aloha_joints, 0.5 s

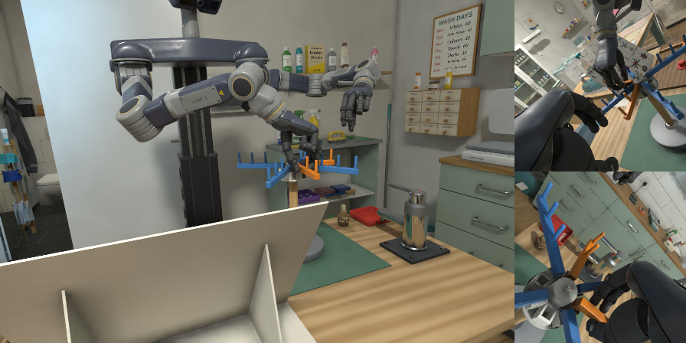R joints -6 70 -56 52 76 -67 -48, 558 156 246, 13 6 -99, -1 100 6, 14, tips 15 32 124, 24 61 125, 5 61 126, -10 43 56, -22 42 51. L joints 94 84 -86 88 135 -65 -67, 444 376 322, 22 -27 -94, -60 72 -35, 40, tips 15 -19 125, 24 -74 125, 6 -74 125, -10 -40 66, -21 -39 59. Torso joints 711. Base. Camera 1178 -178 402, -92 32 -23, 34 94 -5
[1.641, 1.462, -1.494, 1.533, 2.349, -1.138, -1.168, 0.41, 0.015, -0.019, 0.125, 0.024, -0.074, 0.125, 0.006, -0.074, 0.125, -0.010, -0.040, 0.066, -0.021, -0.039, 0.059, -0.105, 1.223, -0.980, 0.899, 1.324, -1.173, -0.831, 0.15, 0.015, 0.032, 0.124, 0.024, 0.061, 0.125, 0.005, 0.061, 0.126, -0.010, 0.043, 0.056, -0.022, 0.042, 0.051, 0.711, 0.000, 0.000, 0.000]

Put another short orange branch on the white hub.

[1.641, 1.464, -1.493, 1.534, 2.350, -1.138, -1.166, 0.41, 0.015, -0.019, 0.125, 0.024, -0.074, 0.125, 0.006, -0.074, 0.126, -0.010, -0.040, 0.066, -0.021, -0.039, 0.059, -0.093, 1.251, -0.984, 0.933, 1.321, -1.187, -0.770, 0.17, 0.015, 0.032, 0.124, 0.024, 0.062, 0.125, 0.006, 0.062, 0.126, -0.010, 0.040, 0.065, -0.021, 0.040, 0.057, 0.711, 0.000, 0.000, 0.000]
